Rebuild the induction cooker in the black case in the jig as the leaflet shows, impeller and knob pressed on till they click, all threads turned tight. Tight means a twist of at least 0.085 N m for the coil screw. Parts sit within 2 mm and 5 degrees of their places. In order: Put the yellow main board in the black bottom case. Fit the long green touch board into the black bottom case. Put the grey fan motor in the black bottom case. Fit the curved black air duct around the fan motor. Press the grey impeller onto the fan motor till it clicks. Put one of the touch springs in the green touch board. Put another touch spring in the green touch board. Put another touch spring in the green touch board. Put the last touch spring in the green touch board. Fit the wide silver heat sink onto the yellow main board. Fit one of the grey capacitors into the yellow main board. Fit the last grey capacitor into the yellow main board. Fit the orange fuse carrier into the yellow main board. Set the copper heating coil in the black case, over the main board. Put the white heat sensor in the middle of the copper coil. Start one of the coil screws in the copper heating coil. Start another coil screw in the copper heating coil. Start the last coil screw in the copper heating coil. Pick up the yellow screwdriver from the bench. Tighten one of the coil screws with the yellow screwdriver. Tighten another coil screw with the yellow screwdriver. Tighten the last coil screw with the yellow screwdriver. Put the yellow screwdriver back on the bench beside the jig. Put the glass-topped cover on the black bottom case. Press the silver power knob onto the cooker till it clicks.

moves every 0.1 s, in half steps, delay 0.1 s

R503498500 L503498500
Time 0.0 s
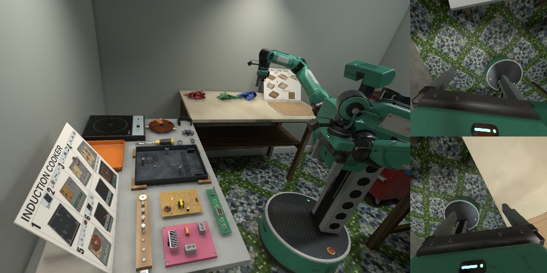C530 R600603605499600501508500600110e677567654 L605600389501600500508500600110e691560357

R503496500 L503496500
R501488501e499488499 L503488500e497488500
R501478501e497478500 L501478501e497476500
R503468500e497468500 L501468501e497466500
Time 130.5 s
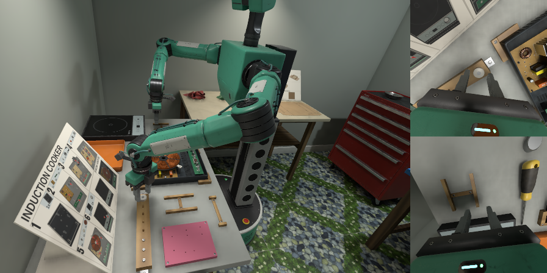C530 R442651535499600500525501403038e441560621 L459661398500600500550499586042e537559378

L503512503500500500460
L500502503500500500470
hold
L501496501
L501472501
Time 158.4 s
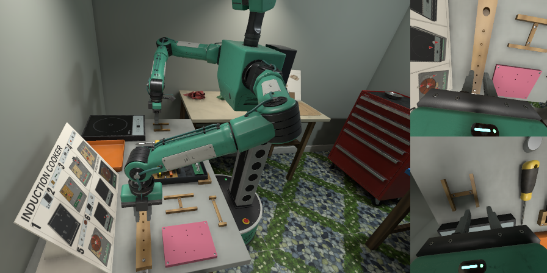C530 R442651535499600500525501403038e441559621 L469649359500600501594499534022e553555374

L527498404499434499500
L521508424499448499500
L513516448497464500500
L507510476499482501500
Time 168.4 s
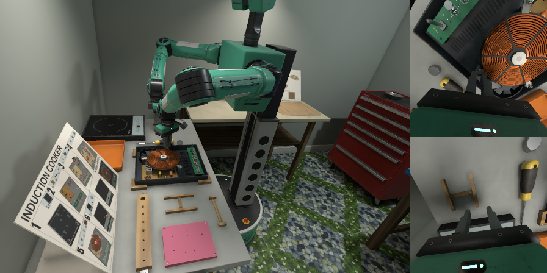C530 R443651531499600500525500403038e440561614 L469654477501600501438501421018e498549403

R525508411 L504442496499498501500
R528506406 L509424480499488501500
R528506408e497516402 L516426459500474500500
R525506425e501512418 L521452432500458500500
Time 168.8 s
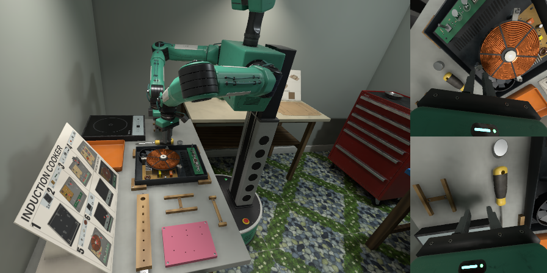C530 R448653511499600501525501403038e438565594 L470641473500600500443500418018e505541397

R518504446500500500500 L527480413500448500500
R509502472 L529496404501442499500e596518438
L529500404500442500500e603532439
L529498404499442499500
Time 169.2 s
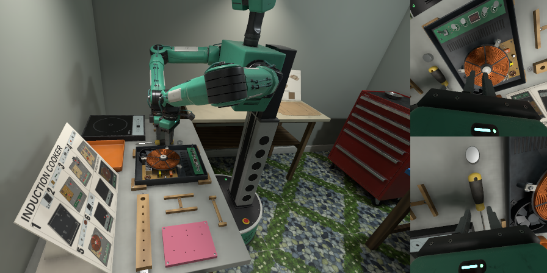C530 R451654501499600501525501403038e438566587 L475637454500600501480501402018e527544383

L529498404499442499500
L528500406499442499500e599526464
L528500406497442500500e598534472
L529498404497442500500e591526481
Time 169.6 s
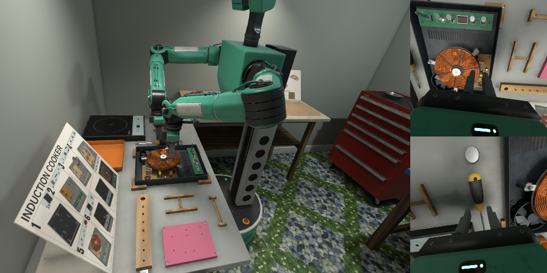C530 R451654501499600501525501403038e438566587 L481637433501600501525501403018e550550375

L529498404500442500500e586516488
L528498406500442500500
L529498404499440499500
L529498407497442500500
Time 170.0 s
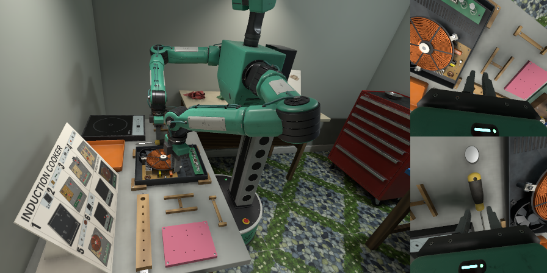C530 R451654501499600501525501403038e438566587 L488637411500600501565501424018e569554373

L527498410497446500500
L524498424499454499500
L518498446500466500500
L509498475499482501500
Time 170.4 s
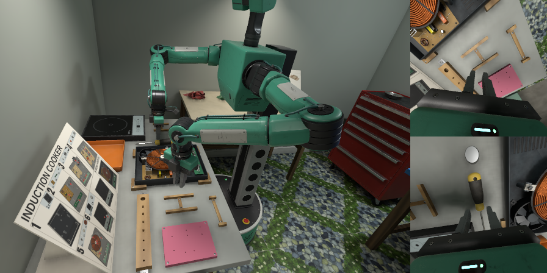C530 R451654501499600501525501403038e438566587 L493637392501600501588500453018e580556373

L503498494
hold
hold
hold
hold
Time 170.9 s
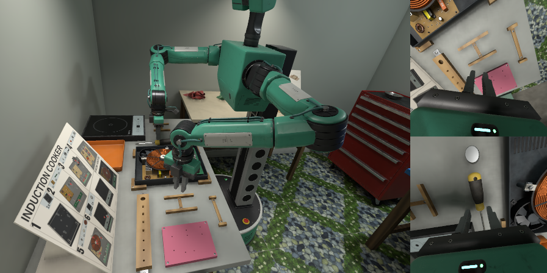C530 R451654501499600501525501403038e438566587 L493638390500600500591500458018e581556374

L501496504
hold
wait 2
R500514500
R500532497499502501500
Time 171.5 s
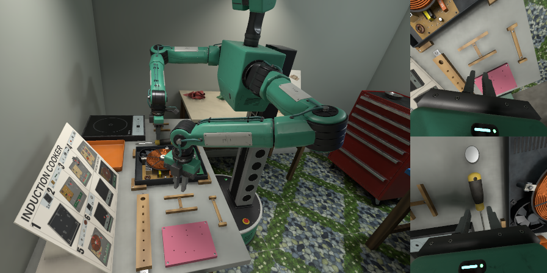C530 R451654501499600501525501403038e438567587 L493637390500600500591500458018e581556373

R501536499
R500534500 L500492503500500500534
R501532501 L500464506500496500500
R503528503500500500462 L498436513503488500500
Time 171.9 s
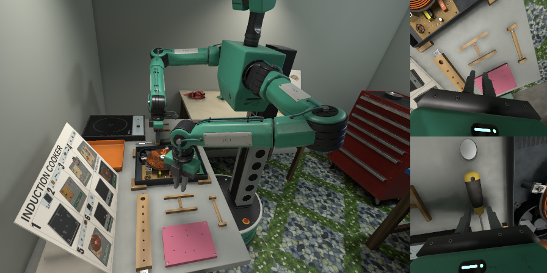C530 R451663500498600500524501403038e439572585 L493636391500600500591500458028e582556374

R501514504 L488430528510468502500
R501498501 L478438541516450502500
R501468499497502500500 L474456548520442500500
R502436493496506499500e494464508 L475470549521442499500e476486501
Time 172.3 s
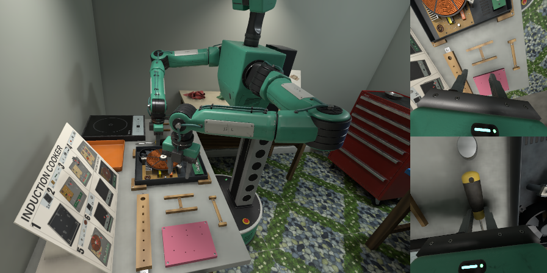C530 R451665500498600500524501403026e439572586 L490622397498600509599503485052e580555373

R505424479490522496500e494462508 L475476549521442496500
R510426462482540493500 L475476549523440495500
R509440452478550488500 L475478549523440492500
R509454446475552486500 L474478551523440489500
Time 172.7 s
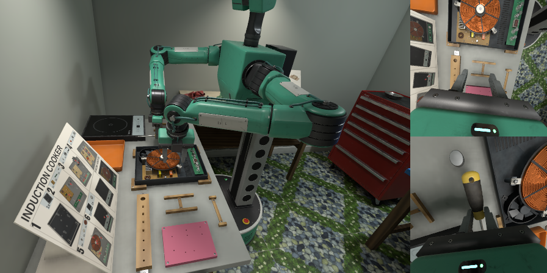C530 R452649494501599490503490401026e438567588 L484618407494597523595498531052e576553373

R509462446475552483500 L474476551524442488500
R512460446476552481500 L474476551526442486500
R512460446478552477500 L475476549526444483500e470484501
R512460446478552474500 L475476549526444481500e472486500
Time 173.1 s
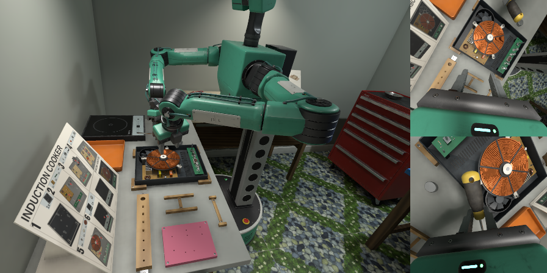C530 R454641482506595470462475411026e439571589 L478613418491592537572480567052e571551373

R509460449479548473500 L475474549524446479500e470490501
R511458448481548471500 L477476551526446478500
R511458448481546469500e504522490 L475474549527448476500
R511458448481546466500e506524492 L475476549527448473500
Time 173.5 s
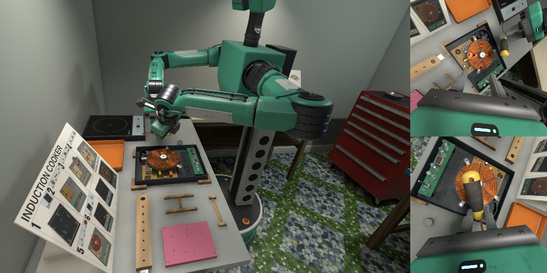C530 R456632469512587452427475437026e440576588 L472608428488586550534456583052e566549373

R509460449481544463500e507528490 L474476548526450472500
R509458449481542463500 L477476548527452471500
R509464458485534467500 L481480541524462476500
R507472470490524476500 L487484530517474483500
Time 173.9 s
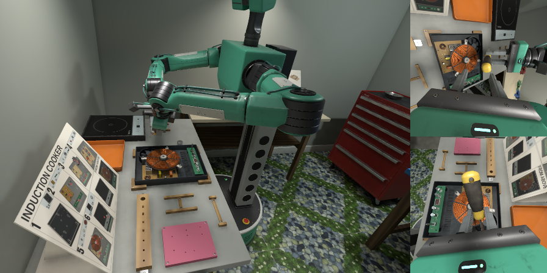C530 R458624458516575436406492467026e441581585 L466603438485577562492437577052e561547373

R506484486493512487500 L494490517510484490500
hold
L503498503500500500500
R500498503500500500500
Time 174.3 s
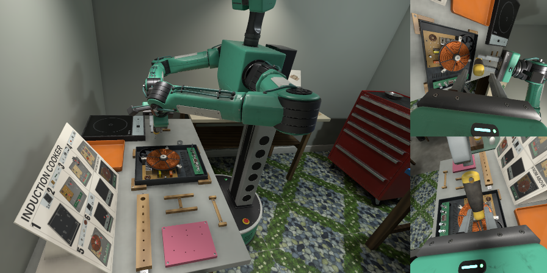C530 R458621455517571432403499475026e442583585 L465602441484574565480433572052e560547374

L500500506
L495516521499500501500
R503498503 L491534537
L491540542
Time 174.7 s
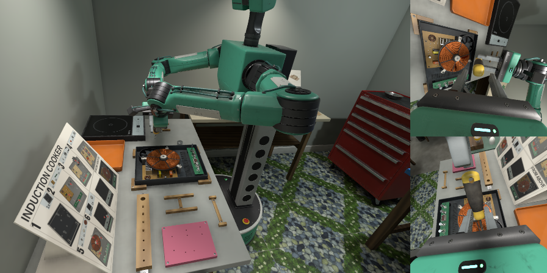C530 R458621454517571432403499475026e442583585 L464605443484575565481433572052e557548374

L492538538
L494534534499498501500e469496505
L494528528
L497514517
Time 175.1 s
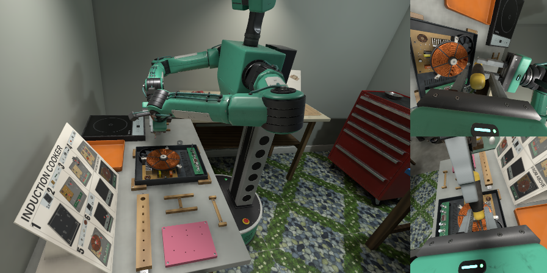C530 R458621454517572432403499475026e442583585 L462613451483575564480434572052e550547375

hold
hold
L503496503500500500460
L503498503500500500460
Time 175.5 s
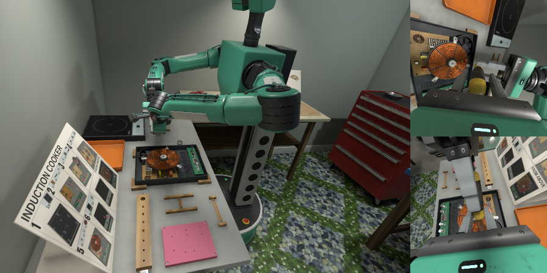C530 R458621454517571432403499475026e442583585 L462615452483575564480434572052e550548375

L501498501500500500460
L501496504500502500471
hold
L501498504
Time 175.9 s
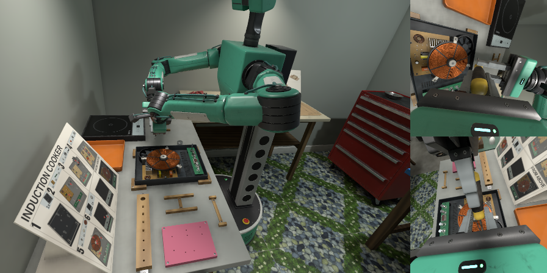C530 R458621455517571432403499475026e442583585 L462614452484575564481434572029e550548375

hold
hold
R503498503500500500519
hold
hold
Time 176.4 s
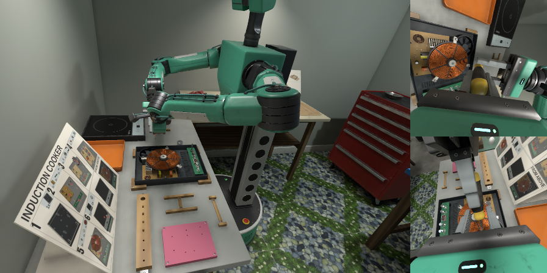C530 R458621455517571432403499475045e442583585 L462615452484575564481434572029e550548375

hold
R498488513
R494468531
R494456554500502500500
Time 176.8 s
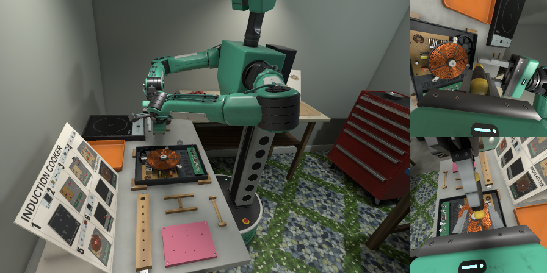C530 R457618457517571432403499475045e441581588 L462615452484575564481434572029e550548375

R498456575501508501500
R505474588503518500500e496476579 L500484503497496497500
R516498594503526500500 L497462503497490491500
R524514594503532500500 L494460503493478482500
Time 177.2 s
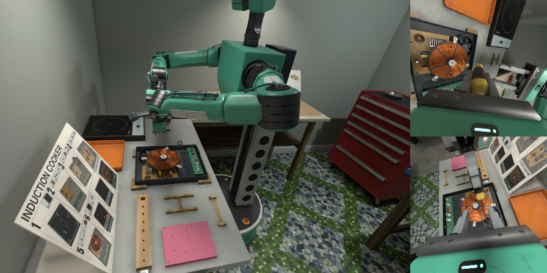C530 R458613475507572431401499488045e440577605 L461611452484576563476435572029e550546375

R526520595503534500500 L489480503489466469500
R526520595500534500500 L483496503486458463500
R524520594497534500500 L482500504485454464500e449452522
R522516582497528500500 L483500503483452469500e452462522
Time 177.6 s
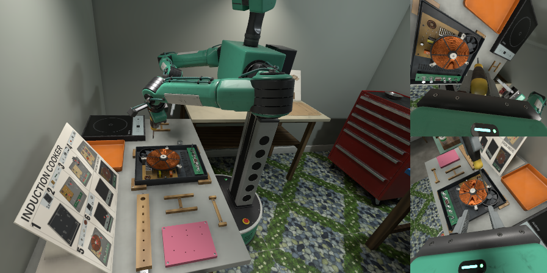C530 R463617496489572431401499514045e446583623 L458609452488586550441453565029e541537379

R519512565499522501500 L484500501483450469500e454476519
R514508543499516501500 L486502500483448472500e453476523
R505504517 L483500500483448474500e454482522
L482498501482446476500e450482526
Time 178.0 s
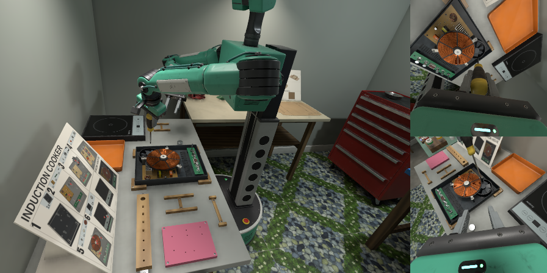C530 R466620506480571432404498526045e450587631 L454610452491594534412477541029e532532383

L484500501480446477500e450468532
L484500501480446480500e453472532
L486496503480446483500e453486529
L484498501480444486500
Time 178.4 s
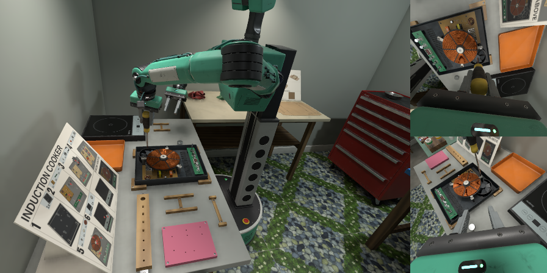C530 R466620505481571432403498526045e450587631 L450610452497598517400496504029e522527389

L484498501478444488500
L487504501480452491500
L490514501486464494500
L494516500492478497500
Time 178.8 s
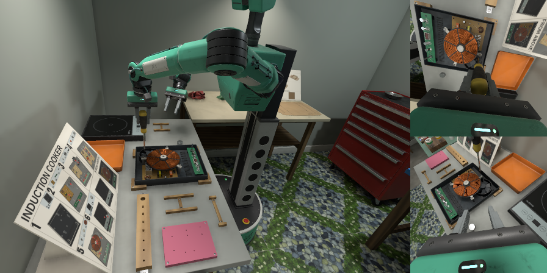C530 R466620506481571432403498526045e450587631 L446612452501600502405501468029e514522397

L500508500
L501500501499498501500
hold
hold
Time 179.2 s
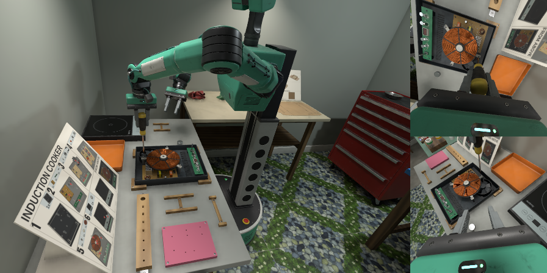C530 R466620505481571432403498526045e450587631 L446613452501600500407501464029e512522398

L500508500500500503500
L500520497499500504500
L501522499e491504506
L503516500500508500500
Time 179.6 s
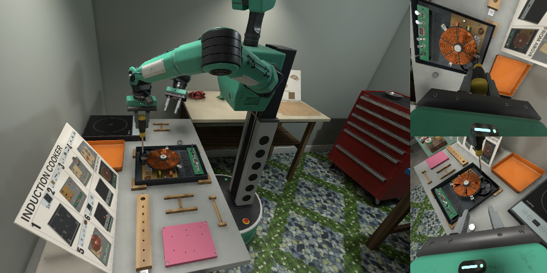C530 R466620505481571432403498526045e450587631 L446617452499600500407499464029e512523398

L503506503500550500500e499532487
L503504500499594501500
L501504499500614500500
L501504499500620500500
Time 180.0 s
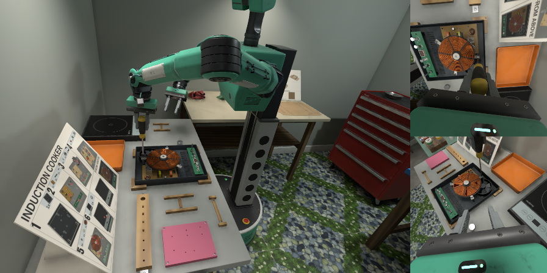C530 R466620505481571432403498526045e450587631 L446617452499600501403499522029e512529395

L503504500501618501500e502526490
L501504499501620501500
L501506499501620501500e499518496
L501504501501618501500
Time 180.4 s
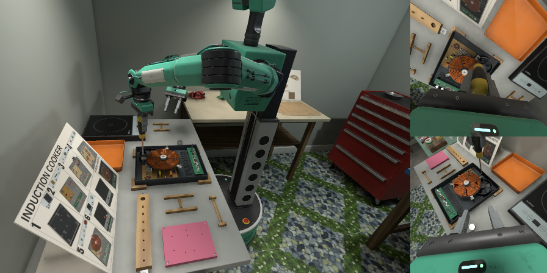C530 R466620505481571432403498526045e450587631 L446617452501600502456498590029e513533393

L501504501500620503500e496518499
L501504501501618501500
L500504500501620501500e496516499
L501504501501618501500
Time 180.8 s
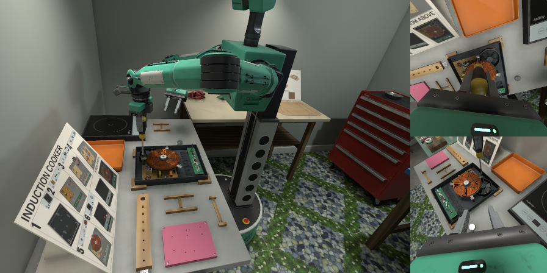C530 R466620505481571432403498526045e450587631 L446618451503600502543497590029e513536393

L501504501501620501500e499512499
L501504501501618501500
L501504501503618500500e494516500
L501504501503618500500
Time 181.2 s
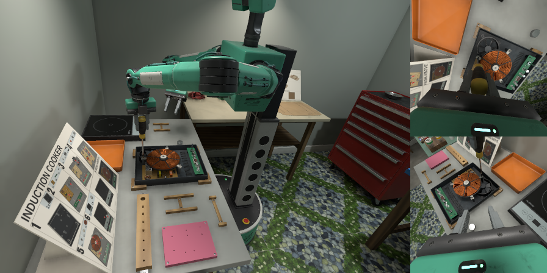C530 R466619505481571432403498526045e450587631 L446618451503600500597497523029e512538393

L501504501503620500500e499510499
L501504501503618500500
L501504504503620500500e497510500
L503504503503618500500
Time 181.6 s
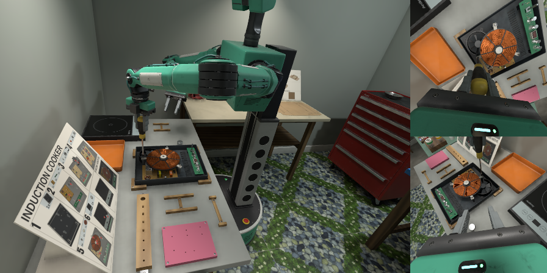C530 R466620505481571432403498526045e450587631 L446618451503600498578497438029e512539392

L503504503503620500500
L503504503503620500500e499514499
L503504503501618499500
L503504503500610500500e499510499
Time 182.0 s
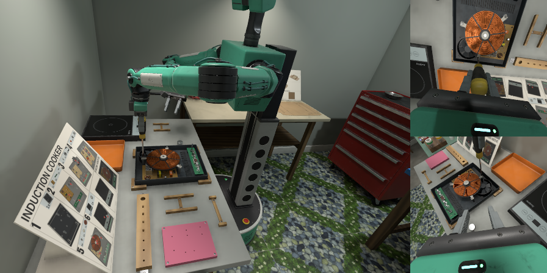C530 R466620505481571432403498526045e450587631 L445618451501600498500498400029e512541392

L504504501501570501500
L503504500503524500500
hold
hold
